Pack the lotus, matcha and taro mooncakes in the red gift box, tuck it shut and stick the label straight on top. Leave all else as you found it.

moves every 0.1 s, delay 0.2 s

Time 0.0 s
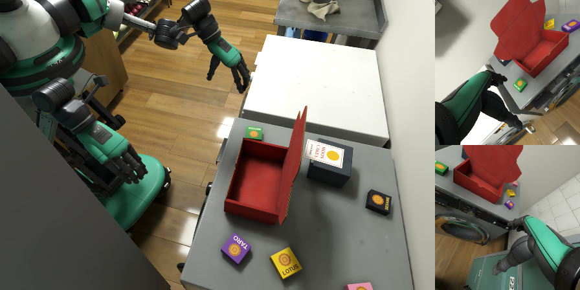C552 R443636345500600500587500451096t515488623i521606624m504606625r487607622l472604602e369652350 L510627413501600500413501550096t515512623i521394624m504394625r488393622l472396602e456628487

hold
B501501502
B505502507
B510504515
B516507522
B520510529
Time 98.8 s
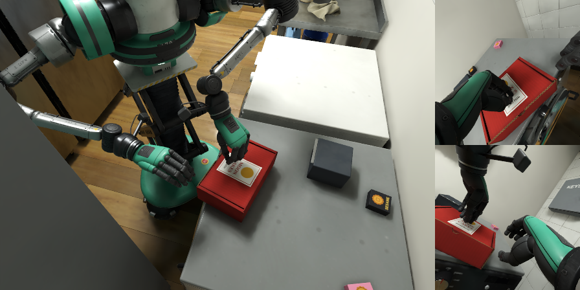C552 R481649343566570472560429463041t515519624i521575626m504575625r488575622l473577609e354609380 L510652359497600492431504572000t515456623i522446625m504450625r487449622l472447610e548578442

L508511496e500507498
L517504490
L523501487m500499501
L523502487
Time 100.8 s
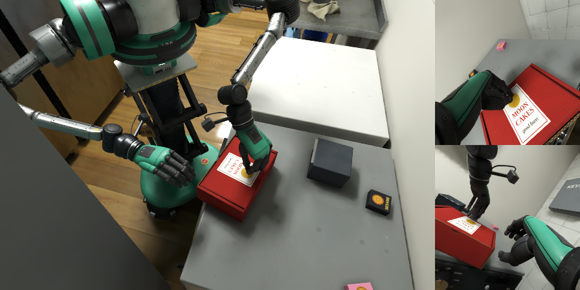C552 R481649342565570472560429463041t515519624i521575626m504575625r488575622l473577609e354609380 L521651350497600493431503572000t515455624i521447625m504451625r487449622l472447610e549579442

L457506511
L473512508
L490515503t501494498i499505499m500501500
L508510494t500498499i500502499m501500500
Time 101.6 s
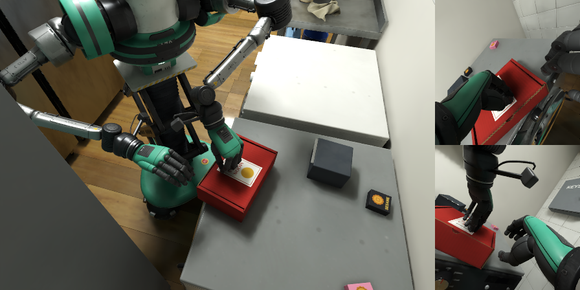C552 R481648343566570472560429463041t515519624i521575626m504575625r488575622l473577609e354609380 L508655352497600493431503572000t515457624i521447625m505452624r487449622l472447610e543581436

L530501483t501488496i499506498
L527497485
L523490489t501489497i499505498
L515476502t501498499i499499500m500494501r500494501l499494500
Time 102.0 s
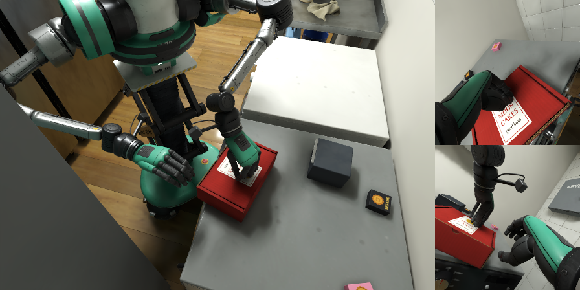C552 R481648343566570472560429463041t515519624i521575626m504575625r488575622l473577609e354609380 L519655345497600493431503572000t515456624i521448625m504452624r487449622l472447610e545582437

L508464517t500514501i500488501m499481503r500489500l499486501e513479518
Re500500500 L505460530t500523501i500482500m500480501r500479500l500480500e517473527
L505461537t500523501i500483500m500487499l501484499e518473532
L505462539i500489499m500490498r500488500l501490499
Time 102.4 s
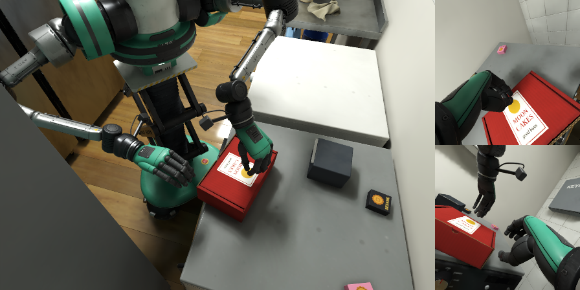C552 R481648342566570472560429463041t515519624i521575626m504575625r488575622l473577609e354609380 L525643349497600493431503572016t515467625i521436626m504435627r487437622l471433610e550575444

L505465537
L503477524m500496500
L501491510
hold
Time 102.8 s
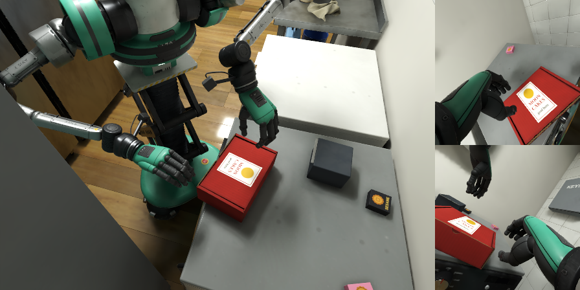C552 R481648343566570472560429463041t515519624i521575626m504575625r488575622l473577609e354609380 L527629363497600492430504572040t515480625i521426625m504426625r487425622l472424609e556568457

hold
hold
hold
R505514515497502498500t500505500i500494500m500495500r500495500l500495500
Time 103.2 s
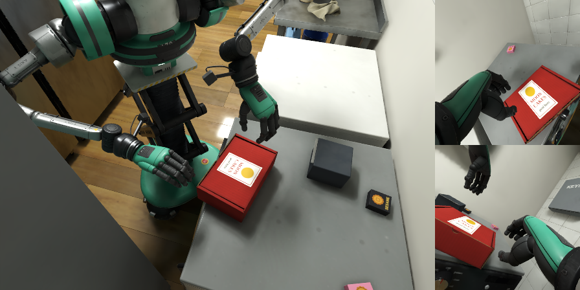C552 R481649342566570472560429463041t515519624i521575626m504575625r488575622l473577609e354609380 L527629363497600493430503572040t515481625i521425625m504426625r487425622l472424609e556568457

R509530530494504496500
R511538538493505495500t500505500i500494500m500495500r500495500l500495500
R512536535492504495500t500504500i500495500m500495500r500495500l500495500e515539506
R517534528494503496500t500504500m500496500r500496500e520538505
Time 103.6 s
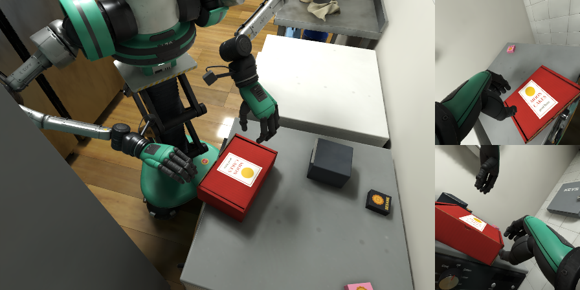C552 R484658352567565465555424465030t515524624i521569626m504570625r488570622l473572609e357619381 L527629364497600493430503572040t515481625i521425625m504426625r487425622l472424609e556568457

R522529518497501498500t500502500m500499500r500497500
R522518506499499499500t501507499i500496499m500498499
R519508496500497500500t500501500i500499500m500499500
R517501491500496500500i500501500
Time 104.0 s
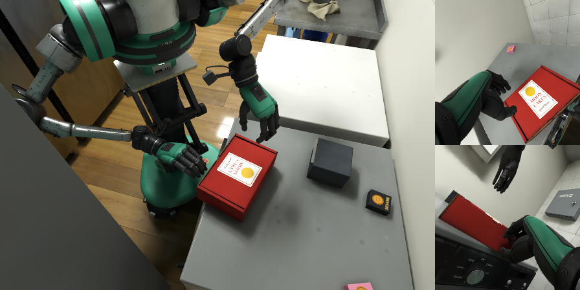C552 R492669360569560460551420468022t515528624i521564625m504566625r488566622l473568609e365632382 L527629364497600493430503572040t515481625i521425625m504426625r487425622l472424609e556568457

R516499490500496500500
R516499490500496500500
R516499490500496500500
R516500490500496500500m500502500
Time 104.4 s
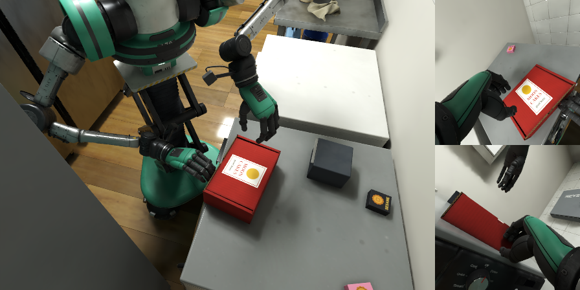C552 R499669356571560463553420471021t515528624i521565625m504564625r488566622l473568609e370635381 L527629364497600493430503572040t515481625i521425625m504426625r487425622l472424609e556568457

R515500491500496500500
R510500494
hold
Rm500501501
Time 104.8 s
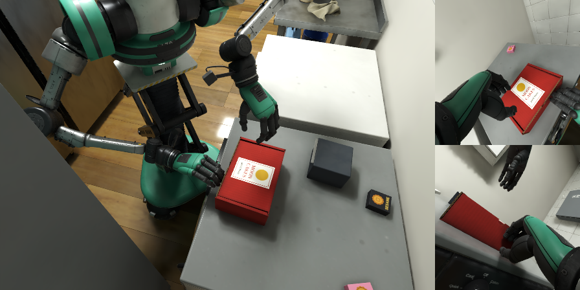C552 R505670352573560467554420474022t515528624i521565625m504565625r488566622l473568609e375637379 L527629364497600493430503572040t515481625i521425625m504426625r487425622l472424609e556568457

hold
R497498501t500497500i500503500m500504501r500503500l500503500 L499499502
R485493503500499501500t500491500i500509500m500511500r500509500l500508500 L495497508
R472485505501499501500m500509500l500508500 L491494516
R464473503503498503500m500504499 L487492520
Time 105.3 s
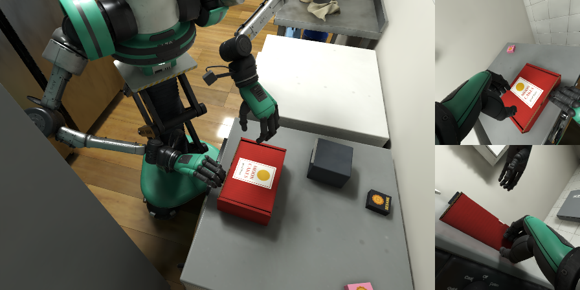C552 R504669353573560467554420474026t515526624i521567625m504568626r488568622l473570609e373635379 L527629364497600493430503572040t515481625i521425625m504426625r487425622l472424609e556568458

R464462500505496504500 L486491521
R465456498507495506500 L487491520e501491510
R468459497507495506500 L489492518
R480473498 L493495511
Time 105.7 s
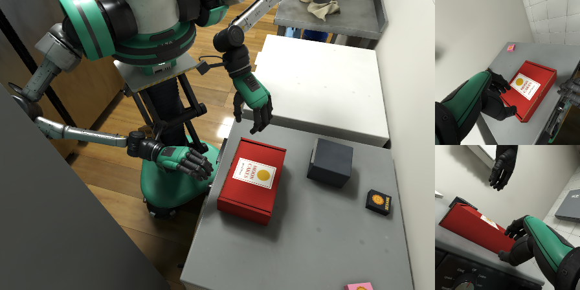C552 R489657353571565473559424472040t515519624i521574625m504575625r488575622l473577609e358617379 L522626372497600493430503572040t515481625i521425625m504426625r487425622l472424609e558565462

R493489500502498501500
hold
R501500499500500500500
hold
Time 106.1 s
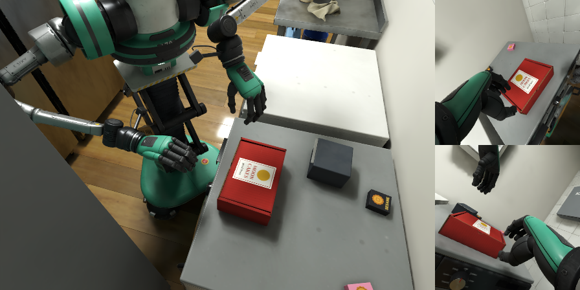C552 R482648353569569480563428471040t515519624i521574625m504574625r488575622l473577609e353608381 L520624376497600493430503572040t515481625i521425625m504426625r487425622l472424609e558564463

hold
hold
hold
hold
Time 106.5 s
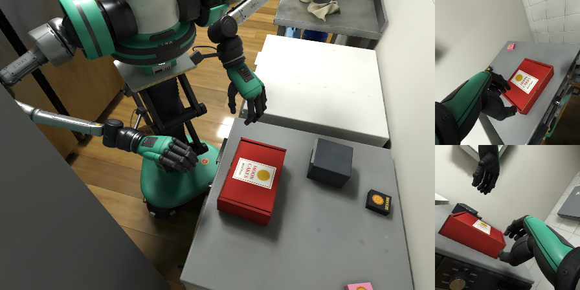C552 R482648353569569480563428471040t515519624i521574625m504574625r488575622l473577609e353608380 L520624376497600493430503572040t515481625i521425625m504426625r487425622l472424609e558564463

hold
hold
hold
hold
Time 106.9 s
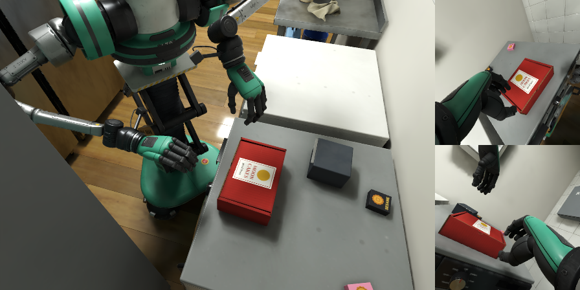C552 R482648353569569479563428471040t515519624i521574625m504574625r488575622l473577609e353608380 L520624376497600493430503572040t515481625i521425625m504426625r487425622l472424609e558564463

hold
hold
hold
hold
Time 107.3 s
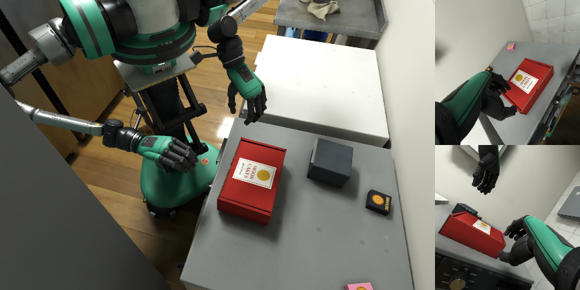C552 R482648353569569479563428471040t515519624i521574625m504574625r488575622l473577609e353608380 L520624376497600493430503572040t515481625i521425625m504426625r487425622l472424609e558564463

done
